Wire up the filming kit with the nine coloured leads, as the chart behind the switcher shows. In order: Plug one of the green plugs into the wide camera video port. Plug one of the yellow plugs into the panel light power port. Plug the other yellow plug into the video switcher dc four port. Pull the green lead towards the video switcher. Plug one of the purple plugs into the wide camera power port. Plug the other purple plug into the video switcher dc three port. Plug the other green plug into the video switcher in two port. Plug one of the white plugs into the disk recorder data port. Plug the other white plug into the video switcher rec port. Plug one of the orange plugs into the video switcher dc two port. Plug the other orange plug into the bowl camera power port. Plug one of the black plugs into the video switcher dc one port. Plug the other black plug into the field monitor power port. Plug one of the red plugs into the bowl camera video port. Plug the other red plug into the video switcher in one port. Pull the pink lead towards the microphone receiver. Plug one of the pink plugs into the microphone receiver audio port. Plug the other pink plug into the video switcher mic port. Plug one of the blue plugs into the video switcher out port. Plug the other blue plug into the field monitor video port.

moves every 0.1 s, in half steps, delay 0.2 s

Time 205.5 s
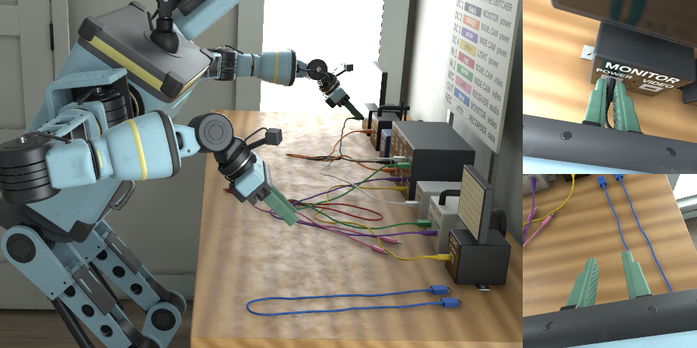C519 R520631574571571501502500400030e409603549 L586656860572570503505500400010e475613833

hold
hold
hold
hold
hold
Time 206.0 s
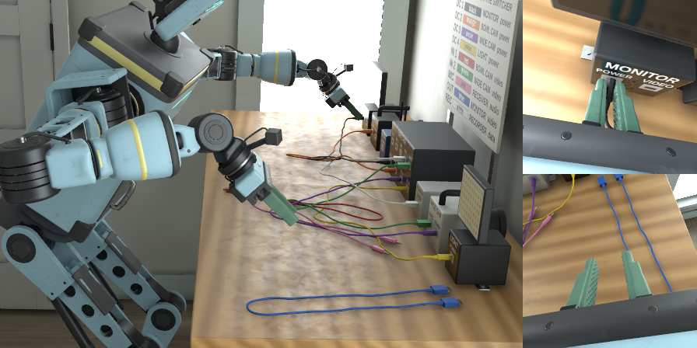C519 R520631574571571501502500400030e409603549 L586656860572570503505500400010e475613833

hold
L500500500500500500500
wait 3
L498500500500500500512
L496500503500500502500
L494502503
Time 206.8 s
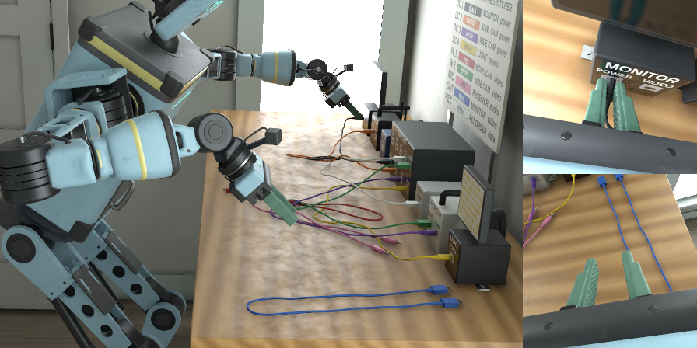C519 R520631574571571501502500400030e409603549 L586656860572570503505500400011e475613833

hold
L496498499
L486486498
L471472499
L456456493500504500500
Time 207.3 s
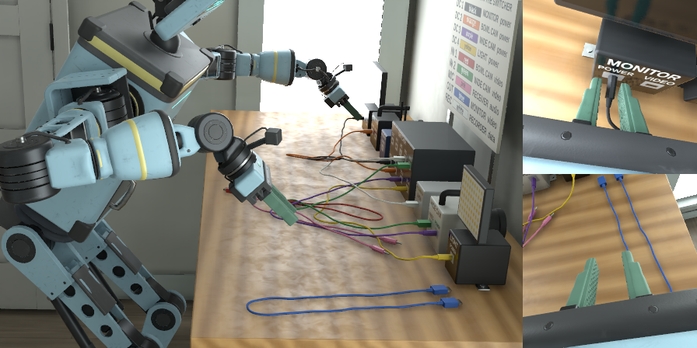C519 R520631574571571501502500400030e409603549 L585656860571570503505500400022e474613833

L445446475500514500525
L440440435500536500500
L442442398500558502500
L447448377500570502500
L449454367498576500500
